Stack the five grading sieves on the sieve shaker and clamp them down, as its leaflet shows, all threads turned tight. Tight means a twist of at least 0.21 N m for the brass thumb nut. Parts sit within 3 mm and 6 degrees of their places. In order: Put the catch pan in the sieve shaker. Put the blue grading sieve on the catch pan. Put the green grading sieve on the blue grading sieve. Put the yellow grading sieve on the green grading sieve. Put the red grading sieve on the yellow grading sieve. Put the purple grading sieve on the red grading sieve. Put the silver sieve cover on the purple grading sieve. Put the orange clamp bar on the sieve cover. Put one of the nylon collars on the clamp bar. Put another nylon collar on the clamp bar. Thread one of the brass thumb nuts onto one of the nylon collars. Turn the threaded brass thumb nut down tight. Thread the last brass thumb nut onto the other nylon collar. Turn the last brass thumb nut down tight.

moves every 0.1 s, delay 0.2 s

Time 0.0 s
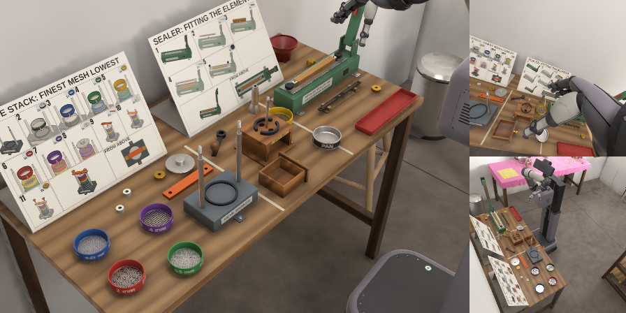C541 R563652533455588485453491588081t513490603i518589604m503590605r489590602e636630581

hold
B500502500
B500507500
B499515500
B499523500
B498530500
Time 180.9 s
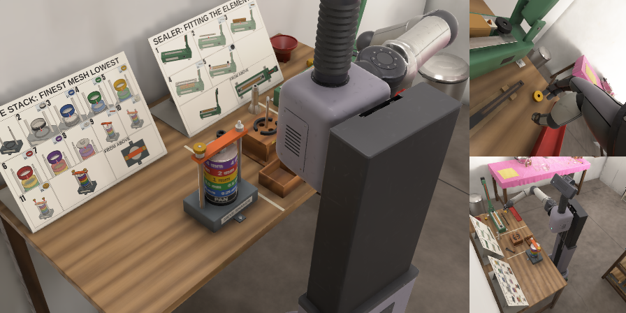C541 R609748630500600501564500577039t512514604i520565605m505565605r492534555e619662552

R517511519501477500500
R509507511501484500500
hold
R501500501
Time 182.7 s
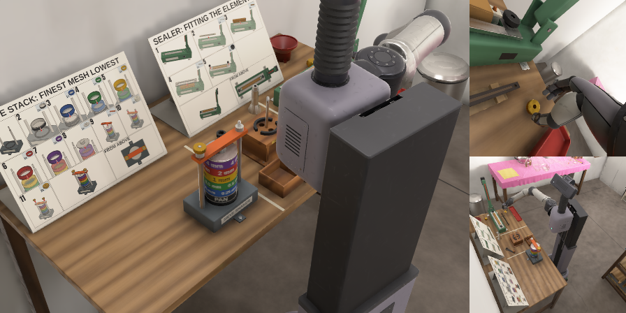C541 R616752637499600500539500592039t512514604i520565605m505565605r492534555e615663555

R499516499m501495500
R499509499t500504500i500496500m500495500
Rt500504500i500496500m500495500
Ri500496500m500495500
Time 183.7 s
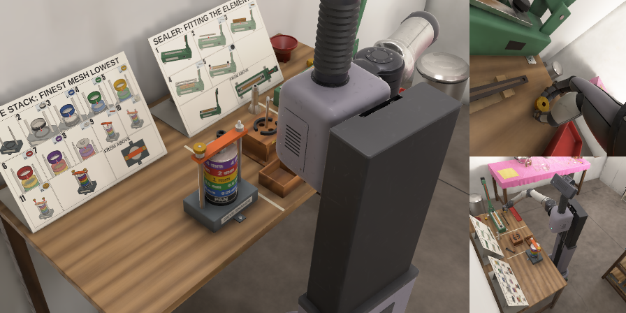C541 R615760637500600501539499592026t512519604i520557605m505557605r492534555e610666558

R499498499t501513497i499494499m499493498r500500498
R499490499m499492498r500500498
R499481498t501509498i500496499m500494498r500500498
R494472496500501500500r500500498
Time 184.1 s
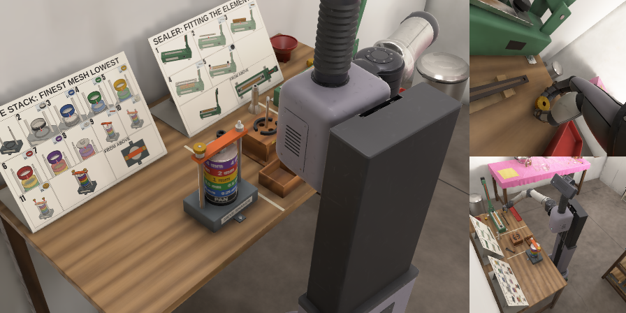C541 R615760637500600501539499592023t513521604i519557605m506557605r492534553e610666558

R487467492t500509498m500495498r500500498
R474461486r500500498
R463457481
R455452478
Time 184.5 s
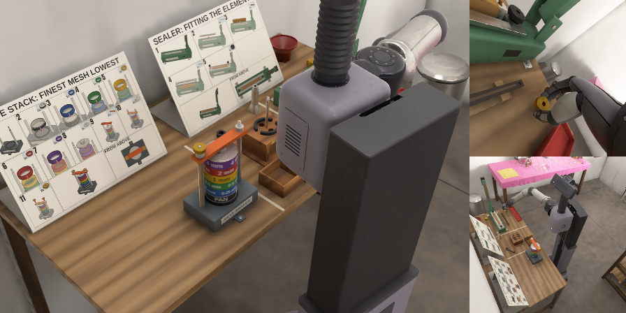C541 R615755636500600501539499592023t513520604i520557605m505556605r492534550e615663555

R451451476t500511497i499495498m500494498r500501499
R448451475t501513497i499494499m500493498
R447453474
R446454474i499494499r500501499
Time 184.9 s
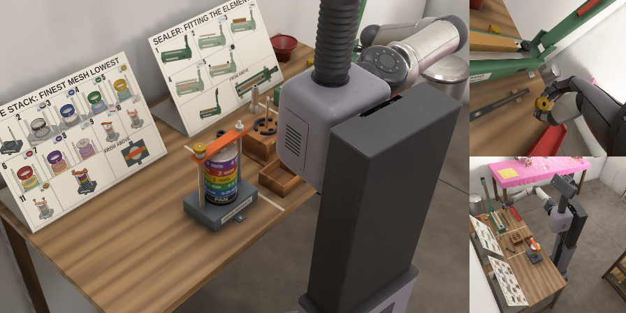C541 R602740630500600500540499592023t513520604i520556605m505556605r492534548e624663547

R446455473
R446456473
R446457473499500500500
R447459473
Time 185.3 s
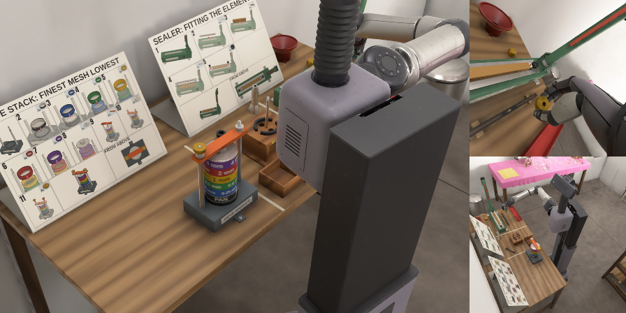C541 R586726623500600501539499592023t513521604i520556605m505556605r492536547e626664545

R450461475
R458467478
R467474483
R479483489t500509498i500496499m500495498
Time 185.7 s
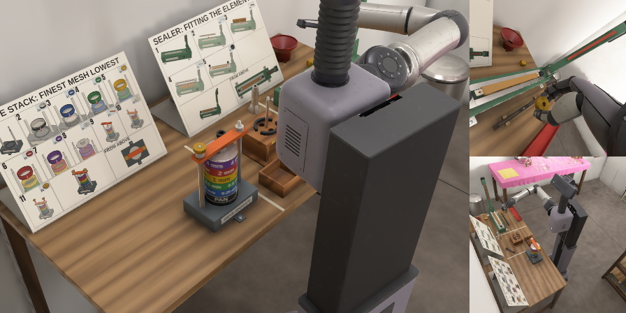C541 R570713615500600501540499592023t513521604i520556605m505556605r492536547e623660549

hold
hold
Ri499496499
hold
